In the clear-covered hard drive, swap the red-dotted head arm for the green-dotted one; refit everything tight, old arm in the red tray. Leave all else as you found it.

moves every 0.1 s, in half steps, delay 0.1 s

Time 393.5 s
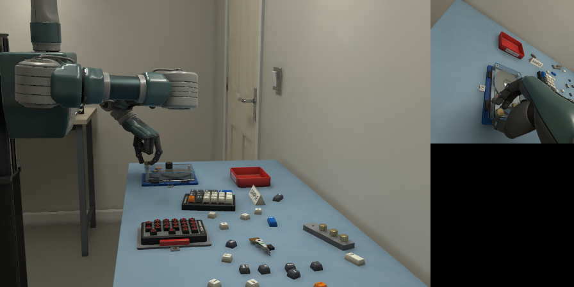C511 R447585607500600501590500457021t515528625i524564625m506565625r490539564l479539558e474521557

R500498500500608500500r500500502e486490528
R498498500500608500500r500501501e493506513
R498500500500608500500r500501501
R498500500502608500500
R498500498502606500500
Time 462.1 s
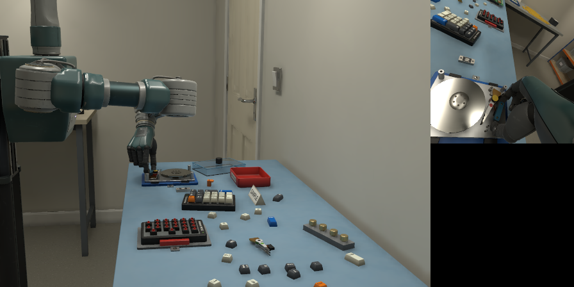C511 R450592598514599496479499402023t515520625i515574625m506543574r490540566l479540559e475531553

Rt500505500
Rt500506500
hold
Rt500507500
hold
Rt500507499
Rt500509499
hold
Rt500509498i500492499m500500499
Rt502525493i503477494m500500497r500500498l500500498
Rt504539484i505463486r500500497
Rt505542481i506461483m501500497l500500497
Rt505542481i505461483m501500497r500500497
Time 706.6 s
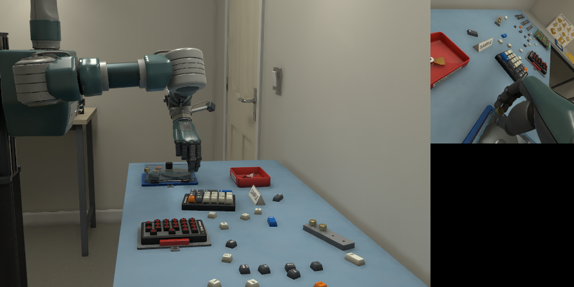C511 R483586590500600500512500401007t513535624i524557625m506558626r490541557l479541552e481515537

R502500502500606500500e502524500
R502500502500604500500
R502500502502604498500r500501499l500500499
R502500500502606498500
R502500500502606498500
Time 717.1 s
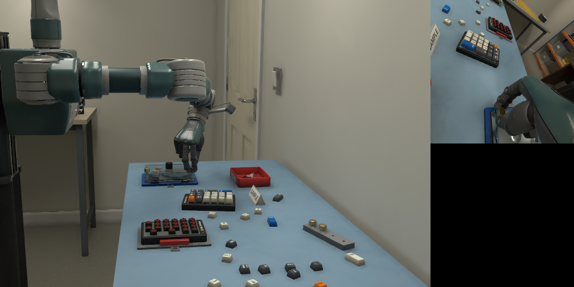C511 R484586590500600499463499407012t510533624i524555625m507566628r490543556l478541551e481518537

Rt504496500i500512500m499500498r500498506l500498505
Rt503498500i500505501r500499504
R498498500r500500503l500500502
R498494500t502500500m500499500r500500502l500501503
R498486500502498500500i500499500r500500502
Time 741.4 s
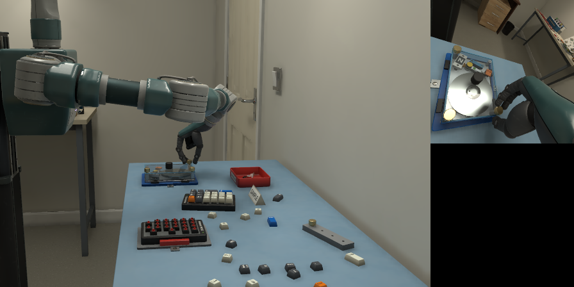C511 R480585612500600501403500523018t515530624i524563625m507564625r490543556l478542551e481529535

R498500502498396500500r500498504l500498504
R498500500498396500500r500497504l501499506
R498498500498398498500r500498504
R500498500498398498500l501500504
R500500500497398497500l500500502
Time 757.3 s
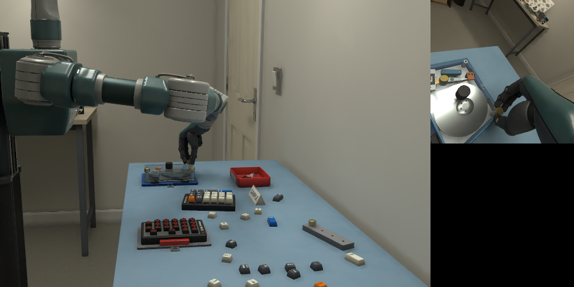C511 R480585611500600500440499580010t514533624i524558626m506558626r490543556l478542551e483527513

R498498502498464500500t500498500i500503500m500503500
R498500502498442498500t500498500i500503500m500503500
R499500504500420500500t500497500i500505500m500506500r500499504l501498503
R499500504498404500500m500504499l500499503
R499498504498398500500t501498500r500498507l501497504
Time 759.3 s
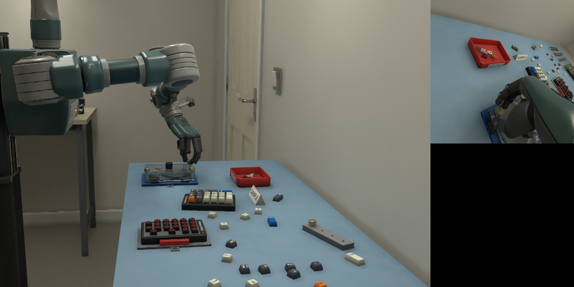C511 R479585612500600500576500436021t515529624i524564625m506565625r490540566l478539560e475510553

R498502500500468500500
R496500499500490500500
hold
hold
hold
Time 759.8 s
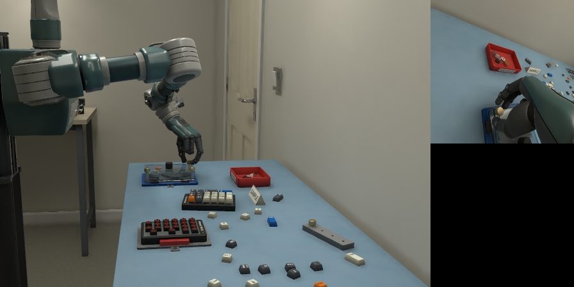C511 R479586612500600500588500453021t515529624i524564625m506565625r490540566l478539560e477507549

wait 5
R500500498
hold
hold
hold
R496498499500502500500t500505500i499494500m500495500e503510497
hold
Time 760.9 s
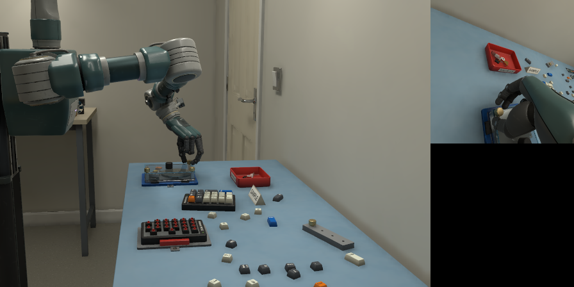C511 R480586612500600500588500452021t515529624i524564625m506565625r490540566l478539560e477507549

R498500500500504500500t500505500i500494500e502518498
R498500502500506500500t500505500i500494500m500495500e505526495
R498500502500510500500t500500499i500498500m500495500e502524500
R498500500500514498500i500499499m500495500e502528500
R498500502500524498500t501507498i499496498m500499499l501500499e503546507
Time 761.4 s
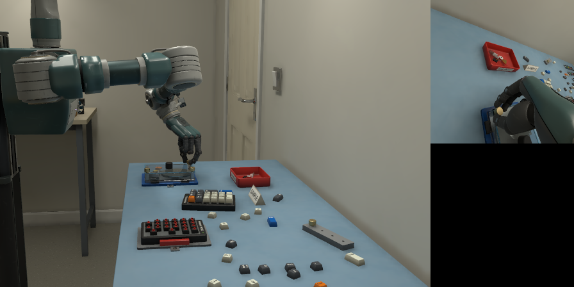C511 R480586611500600500585500448010t515533625i524558626m506558626r490540566l478539560e477511548

R498500502500538500500t501514497i499493498m500497498r500500497l501500498e496558511
R498500502500552500500t502519494i498491497m499494496l501500497
R500500502500564500500t502516495r500500497
R500500500500570500500t504516495m499492496r500500497l501500497e485502532
R500500500500572500500t504510497i499494498m500494497r500500497e485484534
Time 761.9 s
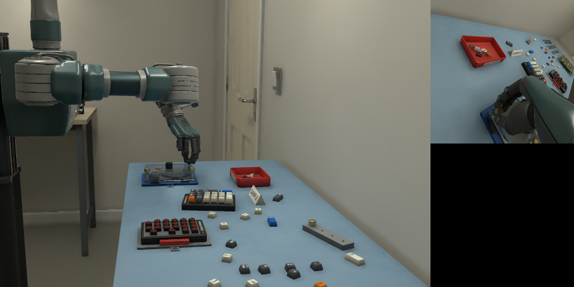C511 R479586612500600500558500419007t513536624i524557625m506559625r490540563l479539557e476523552

R498500500500572498500t505511497l501501498e486482526
R498498500502572498500r500501497l500500498e492494521
R500500500502572500500l500500498e493502515
R500498500500568500500t505511497r500501497l500500498
R498500500500550500500t506513496i498493498m500492497l500501498
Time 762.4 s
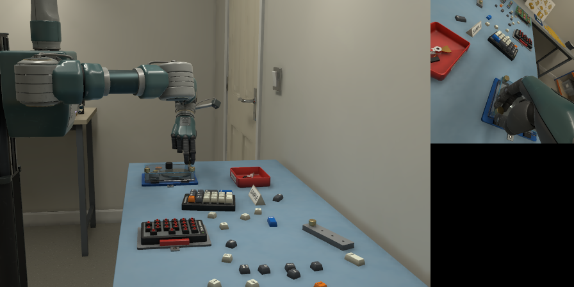C511 R480586612500600500494500400007t513536624i525556625m506559625r490540559l479539554e473520559

R496500499502532500500t505510497i498495498m500492497r500501498
R498500500502524500500t505511497i498494498l500501499
R498500502500524500500t505512496m499491496r500501499l500501499
R496500501500524500500t505514496i498493498m499490496r500501499
R496500501500524500500t506515495l500501499
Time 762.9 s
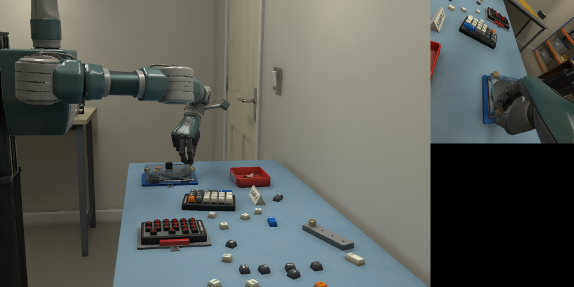C511 R480586612500600500461500408006t514536624i524556625m506560625r490541557l478541551e473523558

R498500500500500500500r499501499
Ri498493497m500490495
hold
hold
hold
Rt505514495m500491496r500501500
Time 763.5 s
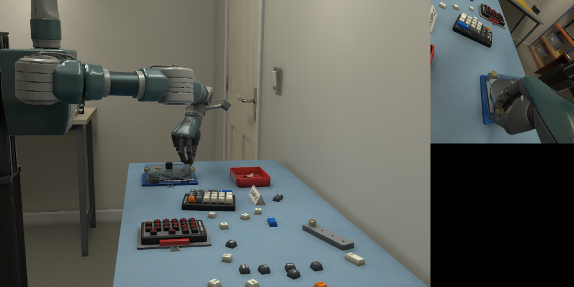C511 R480586612500600500457500410006t514536624i524556625m506559625r490543556l478542551e473523558

Rt502507498i499497499m500496498
Rt500499500i500501500m499500500r500499500
Rm500501500r500499500
Rt500498500i500502500m500501500
Rt500498500i500502500m500502500
Rt500497500i500503500m500503500
Rt501494500i500509500m500507500r500498502l500500503
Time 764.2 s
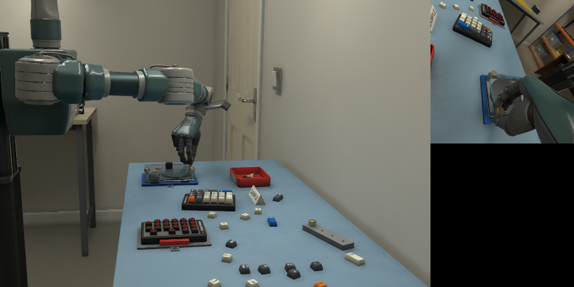C511 R480586612500600500457500410012t514534624i525559626m506562625r490542556l478542551e473523558

Ri499509499m500505500r500499506l500499503
Ri499506500m500502500r500499505l501498506
Ri499501500l501499503
R498496500r500500502
R498494500r500500502l500500502
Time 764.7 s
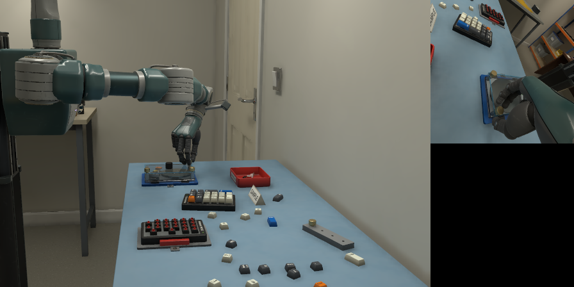C511 R480586612500600500457500410023t515528624i523567625m506566625r490541561l478540556e473523558

R499480496500494500500e502474502
R502462492500482500500r500500502e505454497
R517460469500468498500r500500502l500500502e514452474
R538474435500458500500r500500502e527458442
R556488408500452502500r500500502e535476413
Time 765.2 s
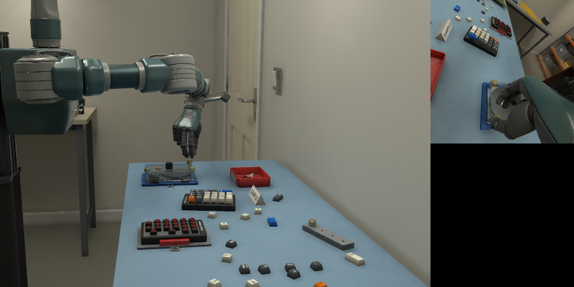C511 R482579608501600500473500404023t515528624i523566625m506566625r490540564l478540558e474516556

R564494399500450500500e533484401
R564498399500448500500l501499501
R562498399498448500500
R562500399498448500500
R562498399498448500500
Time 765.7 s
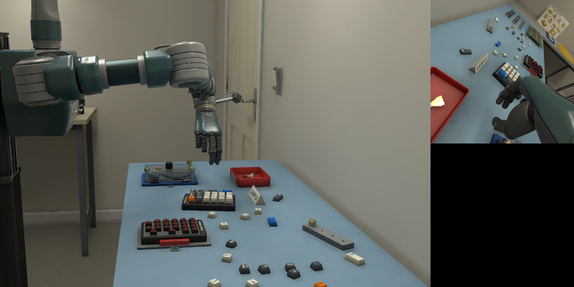C511 R501578580500600500521500402023t515528624i523566625m506566625r490540566l479539560e482509530

R562498401498448500500
R562500401500450500500
R562500401500450500500
R564498401500448500500
R563498403498448500500
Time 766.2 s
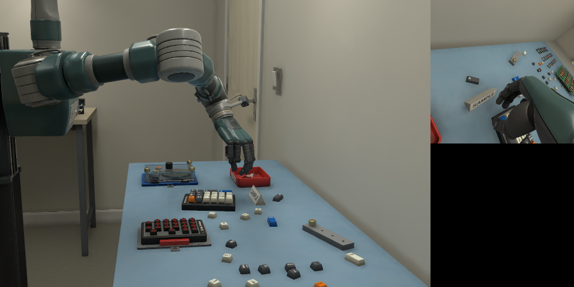C511 R521578550500600501568501426023t515528624i523566625m506566625r490540566l479539560e478502493

R562498403498448500500
R562500403500448500500
R563500403500448498500e450504410
R564498401500448498500
R564498401500448500500
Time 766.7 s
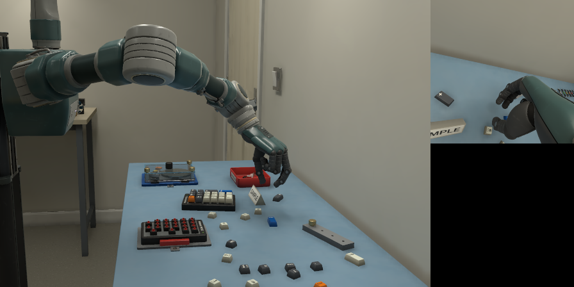C511 R537578525500600500593500462023t515528624i523566625m506566625r490540566l479539560e468502471

R566500402500448500500
R566500402500448498500
R557508414500450498500
R545524434500454498500
R529534461500464498500
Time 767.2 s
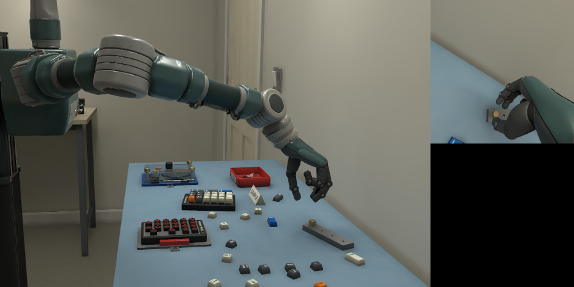C511 R553580499499600500600501509023t515528624i523566625m506566625r490540566l479539560e458507458

R512538484500478498500
R500526500500490498500
R497510503
hold
hold
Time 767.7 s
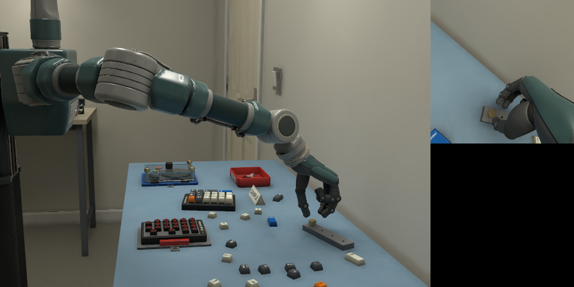C511 R556587496500600500597500524023t515528624i523566625m506566625r490540566l479539560e459513458

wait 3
R495498505
hold
hold
R496500501
R495512505
R492526507
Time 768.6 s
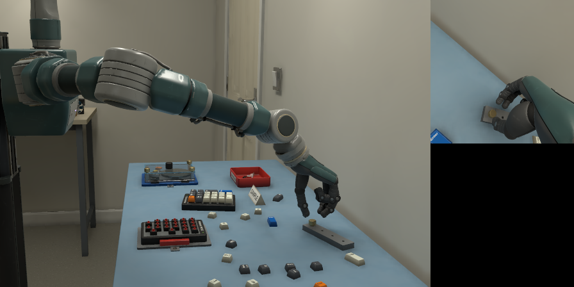C511 R556587496500600500597500523023t515528624i523566625m506566625r490540566l479539560e459513458

R493526505
R495518503
hold
hold
hold
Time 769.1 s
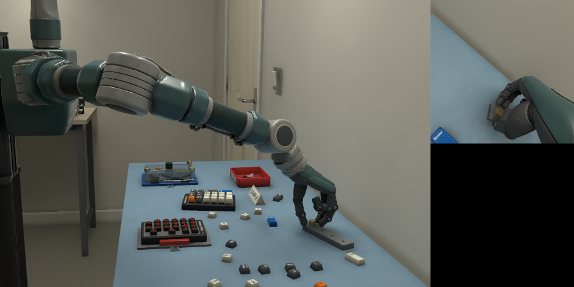C511 R555592497500600500597500524023t515528624i523566625m506566625r490540566l479539560e460515459

Rt500504500i500495500m500495500
hold
Rt500504500i500495500m500495500
Rt500504500i500495500m500495500
Rt500504500i500495500m500495500
Rt500504500i500495500m500495500
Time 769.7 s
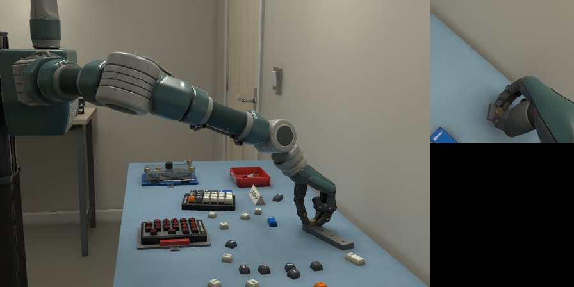C511 R555592497500600500597500524012t515533624i523560626m506560626r490540566l479539560e460515459

Rt500501500i500499500m500499500
Rt501505498i500498499m500498498r500500499l500500499
Rt501510497i499496498m500496497r500500497l500500497
Rt501513496i499494498m500494497l501500497
Ri499494498m500495498r500500497
